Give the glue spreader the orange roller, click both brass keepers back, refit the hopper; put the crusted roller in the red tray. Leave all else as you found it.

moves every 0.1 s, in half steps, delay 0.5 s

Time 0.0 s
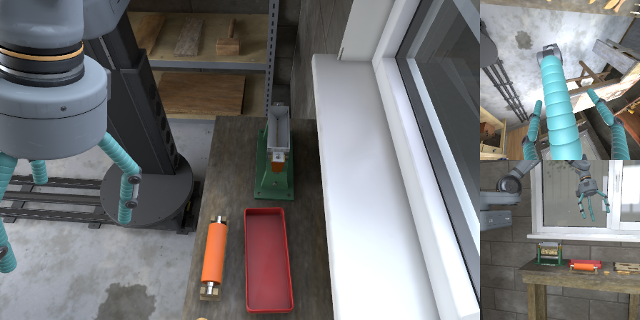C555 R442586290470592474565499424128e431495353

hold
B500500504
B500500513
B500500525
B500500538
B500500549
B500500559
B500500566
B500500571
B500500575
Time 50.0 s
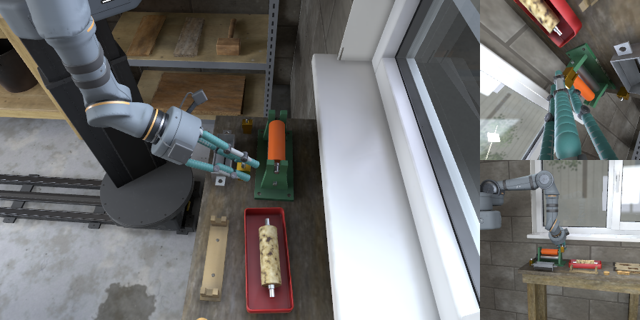C555 R500636344582558495443582504026e438537356

R511510504
R502508498
R500502500
hold
hold
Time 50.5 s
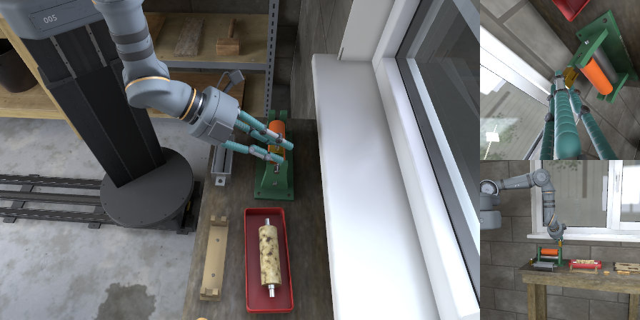C555 R517632351582557495443582504026e452532366

hold
hold
hold
R498506500
R496512499
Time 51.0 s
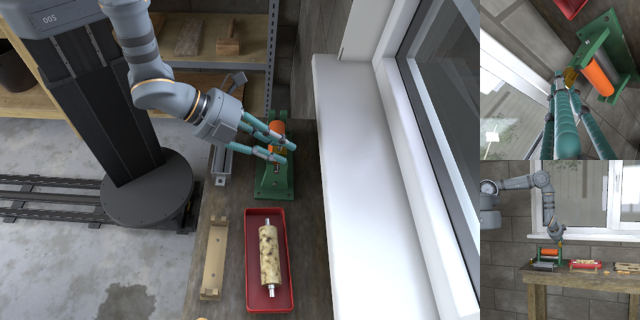C555 R518633351582557495443582504026e454534366

R498516498
R500516498
R500516500
R500516500
R500514500
R498514500
R498512500
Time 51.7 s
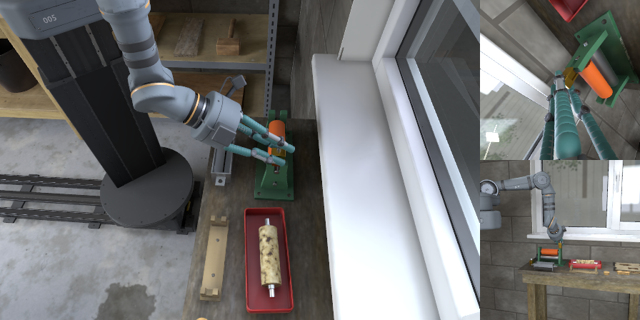C555 R518636351582557495443582504026e454536365

R500508500
R500504500
hold
hold
R500510500
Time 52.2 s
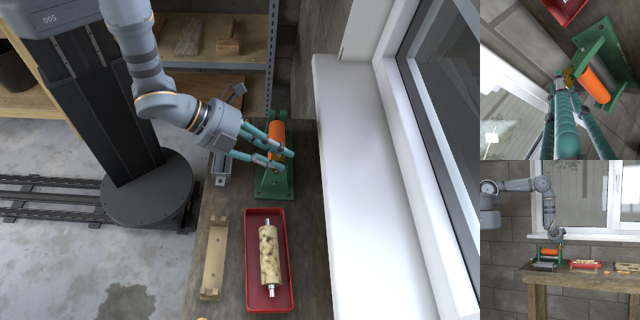C555 R518640351582557495443582504026e454540365

R500516500
R500522500
R500528500
R500530500
R500534500
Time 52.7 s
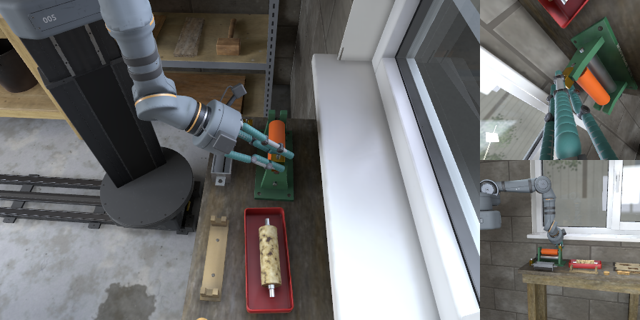C555 R518641351582557495443582504026e454541364

hold
hold
R500526500
R500518500
R500508500
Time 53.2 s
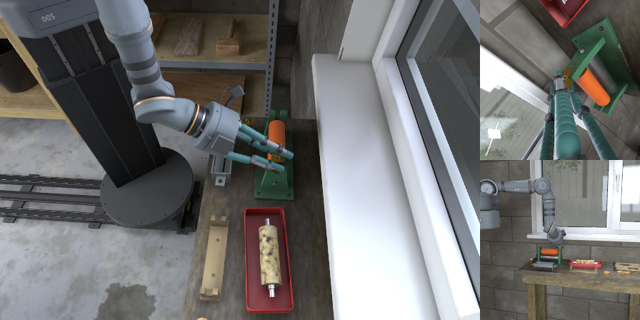C555 R518641351584554494446584504026e454543364

R500502500
R500498500
R500494500
hold
hold
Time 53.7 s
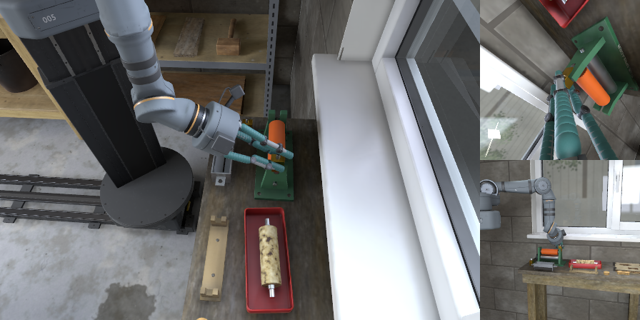C555 R518641351583555494445583504026e453543364

R498494500500500500517
hold
hold
hold
hold
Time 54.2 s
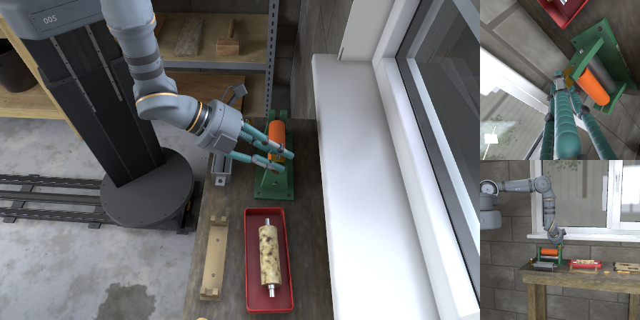C555 R518641351582558495443582504026e454541365

hold
hold
hold
R490492500
R477480502
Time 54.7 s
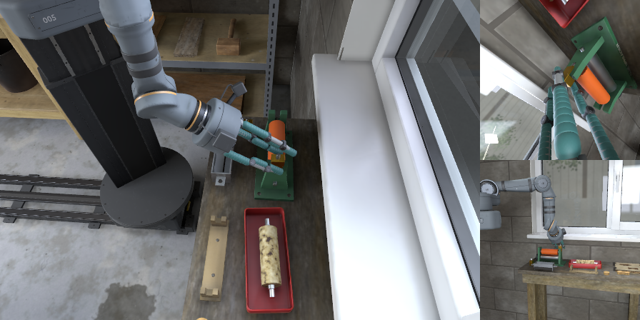C555 R518640351582557494443582504043e454540365

R461468503
R451464509
R459478523
R470498543500500498500
R475516571
R473524593
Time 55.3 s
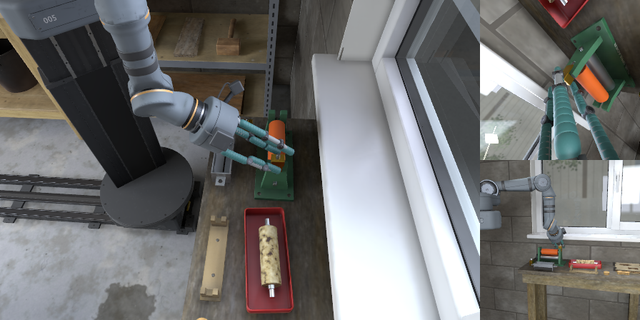C555 R516638351582558494443582504044e452538365

R471528602
R468530604
R469532602500498498500
R471532602
R472536596
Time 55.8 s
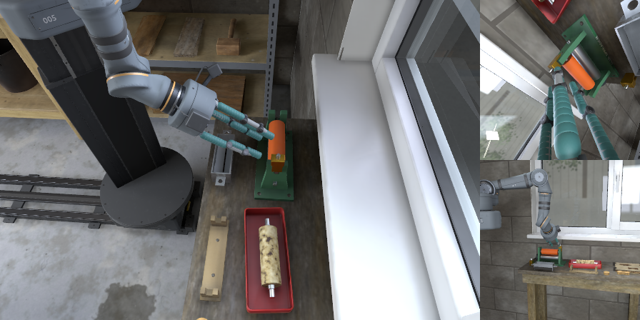C555 R505635361582557494443582504043e444534367

R476544583500500500500
R483556556
R491560527
R496548511
R500528502
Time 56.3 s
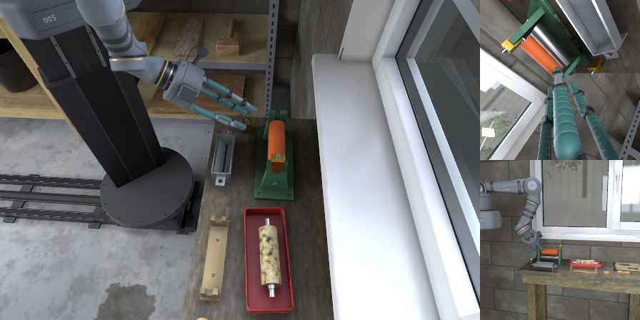C555 R497643389583556494444583504044e440545375

hold
R500502500
R500500500500500500500
hold
hold
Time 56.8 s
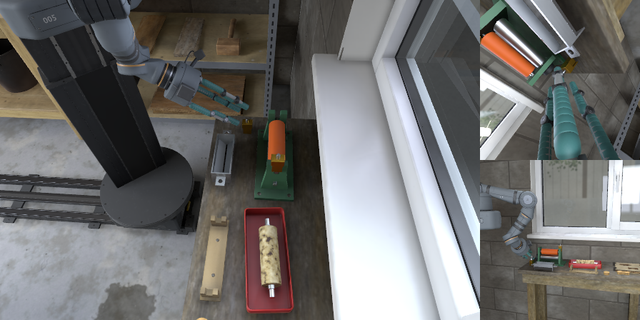C555 R493656402583555494445583504044e438563380

hold
hold
R509510498
R519522497500502500500
R531530498
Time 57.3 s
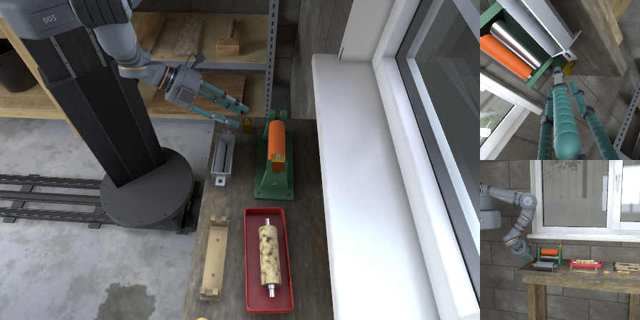C555 R493658402583555494445583504044e438564381

R537532499
R529524497
R518514499500502500460
R508506500500502500460
R504504501500500500460
R502502500500500500462
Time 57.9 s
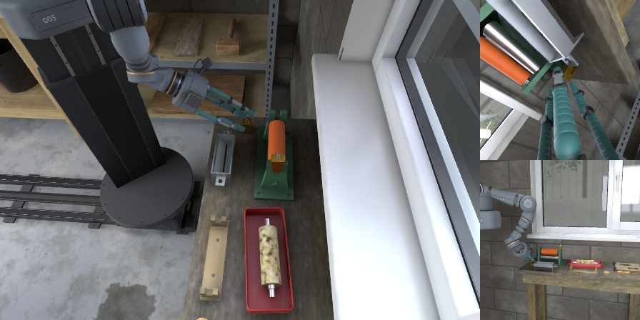C555 R498663402583555494445583504044e444567383

hold
R500500500
hold
hold
hold
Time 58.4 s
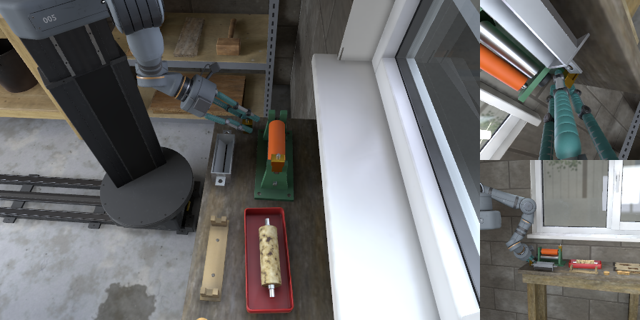C555 R502666401583555493445583505028e450570386

R500486500
R500468500
R500442500
R500418500500498500500
R502402500
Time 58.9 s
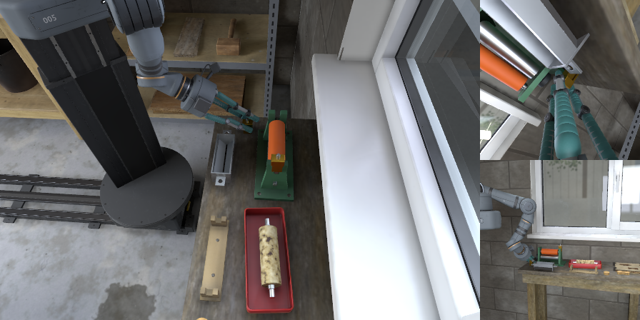C555 R502666401583555493445583505026e450570386

R504398499
R518410491
R535428484
R558456470
R575478459
